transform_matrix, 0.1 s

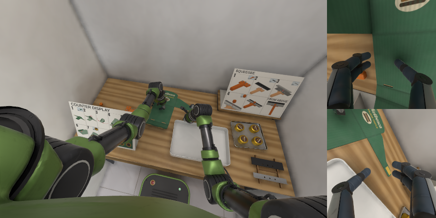R 596 -61 138, 69 7 -72, 66 -45 60, 48, tips 0 -33 145, 12 32 146, -12 31 146. L 654 189 40, 11 33 -94, -23 -91 -35, 53, tips 0 38 146, 12 -32 147, -12 -32 147. Base. Head 12 58. Camera 104 15 922, 52 11 -85, 21 -98 0
right matrix: 0.278 0.663 0.695 0.596 0.892 -0.447 0.070 -0.061 0.357 0.600 -0.716 0.138; gripper: 0.048; thumb: 0.000 -0.033 0.145; index: 0.012 0.032 0.146; middle: -0.012 0.031 0.146
left matrix: 0.968 -0.226 0.110 0.654 -0.251 -0.908 0.335 0.189 0.024 -0.351 -0.936 0.040; gripper: 0.053; thumb: 0.000 0.038 0.146; index: 0.012 -0.032 0.147; middle: -0.012 -0.032 0.147
base: 0.000 0.000 0.000
head: 0.207 1.011

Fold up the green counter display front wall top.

right matrix: 0.369 0.588 0.720 0.631 0.912 -0.377 -0.160 -0.123 0.177 0.716 -0.675 0.121; thumb: 0.000 -0.034 0.145; middle: -0.012 0.031 0.147
left matrix: 0.953 -0.281 0.110 0.626 -0.301 -0.859 0.415 0.188 -0.022 -0.429 -0.903 0.085; gripper: 0.050; thumb: 0.000 0.034 0.146
